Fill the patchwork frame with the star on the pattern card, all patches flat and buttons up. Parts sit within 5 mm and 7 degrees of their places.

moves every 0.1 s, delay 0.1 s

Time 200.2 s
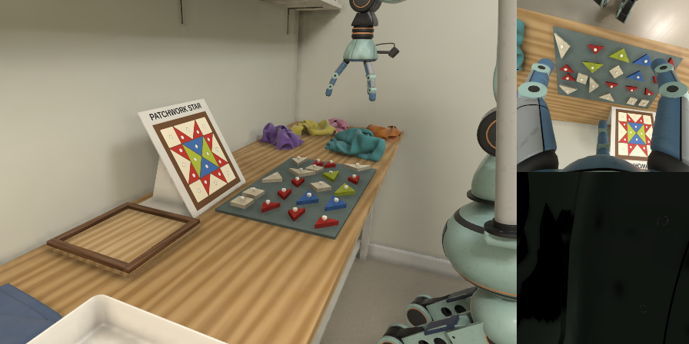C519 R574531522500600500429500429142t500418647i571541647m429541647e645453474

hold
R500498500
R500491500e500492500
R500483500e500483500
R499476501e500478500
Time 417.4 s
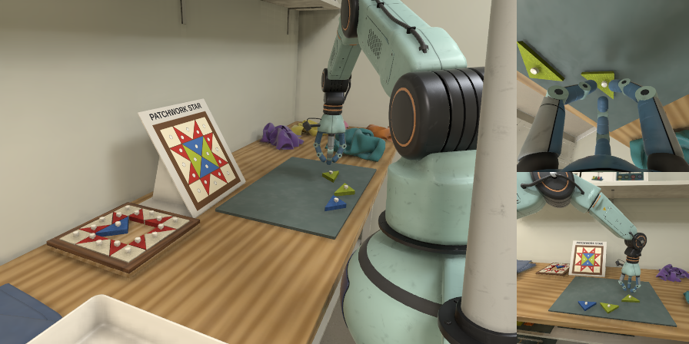C519 R562586535499600500518500598022t500481647i516509647m484510646e558482458

hold
hold
hold
hold
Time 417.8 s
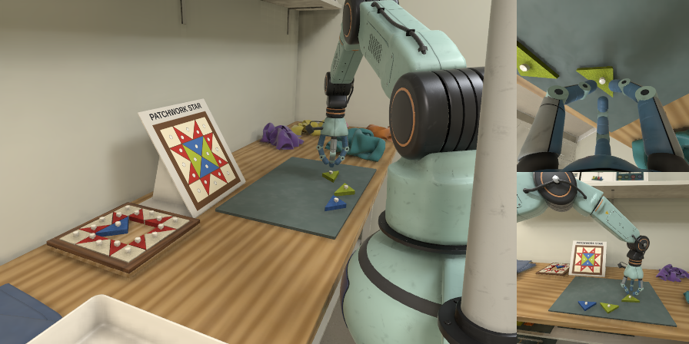C519 R564588537500600500519500598022t500481647i516509647m484510646e559485460

R499507500
R499514500
R499516500
R500514500
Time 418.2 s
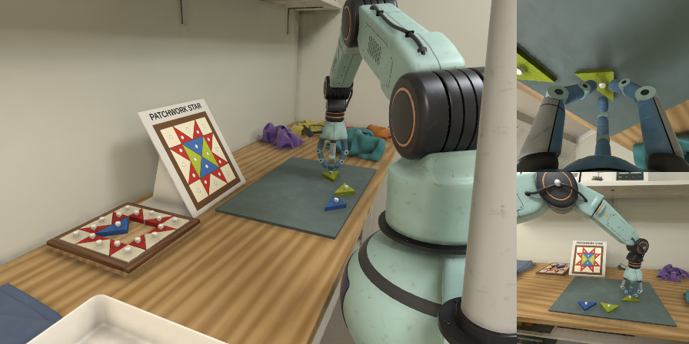C519 R564592537500600500519500598022t500481647i516509647m484510646e559487460

R500511499
R500506500
R500502500
hold
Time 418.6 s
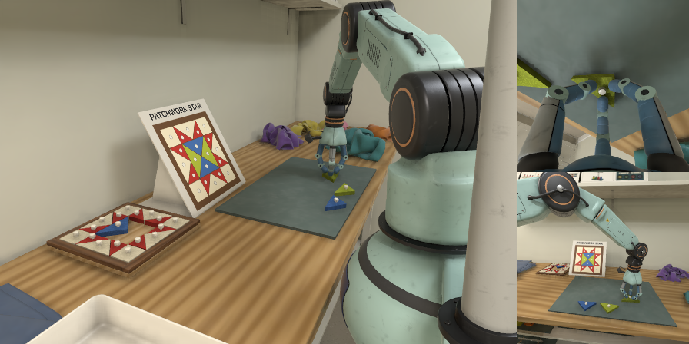C519 R564596536500600500519500598022t500481647i516509647m484510646e559489461

hold
Rt500505500i496498500m504498500
hold
Rt500505500i495497500m504498500
Rt500505500i495497500m504497500
R500501500t500505500i495497500m504497500
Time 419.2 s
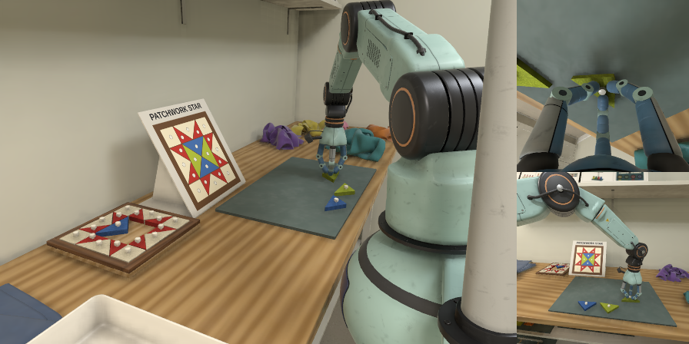C519 R564596536500600500519500598013t500486647i513507647m487508646e559489461

Rt500501500i495497500m504497500
Rt500502499i497498499m502498499
Rt500506497i494496496m507496496
R500500500t500507496i493497495m508496495
R500493500m507496496
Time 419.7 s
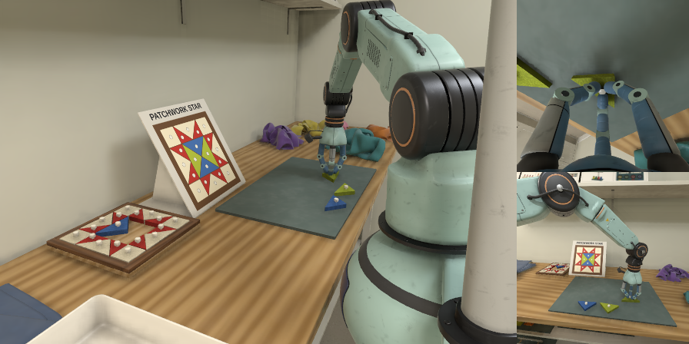C519 R564596537500600500519500598008t500487647i510505647m489506647e559489461

R499484500500500499500t500506497
R495480497500499499500
R488480492499497500500i494496497
R477483485499493500500
